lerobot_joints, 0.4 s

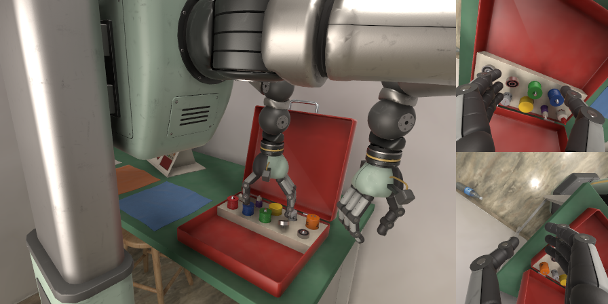R joints 88 78 -98 136 -83 -8 7, 339 -349 151, 0 0 -100, -77 64 0, 44, tips 0 -31 145, 23 30 146, 0 30 147, -23 30 146. L joints 92 -7 -108 106 -72 -3 137, 335 -93 109, 0 1 -100, -41 91 1, 99, tips 0 59 145, 23 -58 147, 0 -57 147, -23 -58 147. Torso joints 774. Base. Camera -240 -490 481, 69 66 -31, 70 -72 2
{"right_j1.pos": 87.7, "right_j2.pos": 78.4, "right_j3.pos": -98.0, "right_j4.pos": 135.6, "right_j5.pos": -83.4, "right_j6.pos": -7.9, "right_j7.pos": 6.8, "right_grip.pos": 35, "right_thumb_x.pos": 0.0, "right_thumb_y.pos": -31.5, "right_thumb_z.pos": 144.9, "right_index_x.pos": 23.0, "right_index_y.pos": 29.9, "right_index_z.pos": 146.5, "right_middle_x.pos": 0.0, "right_middle_y.pos": 29.8, "right_middle_z.pos": 146.8, "right_ring_x.pos": -23.0, "right_ring_y.pos": 29.7, "right_ring_z.pos": 146.4, "left_j1.pos": 92.3, "left_j2.pos": -7.4, "left_j3.pos": -108.4, "left_j4.pos": 105.7, "left_j5.pos": -71.7, "left_j6.pos": -2.9, "left_j7.pos": 136.8, "left_grip.pos": 78, "left_thumb_x.pos": 0.0, "left_thumb_y.pos": 59.0, "left_thumb_z.pos": 145.2, "left_index_x.pos": 23.0, "left_index_y.pos": -58.3, "left_index_z.pos": 146.6, "left_middle_x.pos": 0.0, "left_middle_y.pos": -57.5, "left_middle_z.pos": 146.6, "left_ring_x.pos": -23.0, "left_ring_y.pos": -58.3, "left_ring_z.pos": 146.5, "t1.pos": 773.8, "forward.pos": 0.0, "left.pos": 0.0, "turn_left.pos": 0.0}

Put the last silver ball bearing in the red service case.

{"right_j1.pos": 88.2, "right_j2.pos": 78.5, "right_j3.pos": -97.6, "right_j4.pos": 135.9, "right_j5.pos": -83.9, "right_j6.pos": -7.3, "right_j7.pos": 7.1, "right_grip.pos": 35, "right_thumb_x.pos": 0.0, "right_thumb_y.pos": -30.6, "right_thumb_z.pos": 144.7, "right_index_x.pos": 23.0, "right_index_y.pos": 30.3, "right_index_z.pos": 146.8, "right_middle_x.pos": 0.0, "right_middle_y.pos": 30.2, "right_middle_z.pos": 146.9, "right_ring_x.pos": -23.0, "right_ring_y.pos": 30.1, "right_ring_z.pos": 146.6, "left_j1.pos": 93.9, "left_j2.pos": -7.2, "left_j3.pos": -109.7, "left_j4.pos": 107.9, "left_j5.pos": -69.8, "left_j6.pos": -2.3, "left_j7.pos": 153.2, "left_grip.pos": 79, "left_thumb_x.pos": 0.0, "left_thumb_y.pos": 59.9, "left_thumb_z.pos": 145.2, "left_index_x.pos": 23.0, "left_index_y.pos": -58.6, "left_index_z.pos": 146.5, "left_middle_x.pos": 0.0, "left_middle_y.pos": -57.9, "left_middle_z.pos": 146.6, "left_ring_x.pos": -23.0, "left_ring_y.pos": -58.6, "left_ring_z.pos": 146.5, "t1.pos": 770.2, "forward.pos": 0.0, "left.pos": 0.0, "turn_left.pos": 0.0}
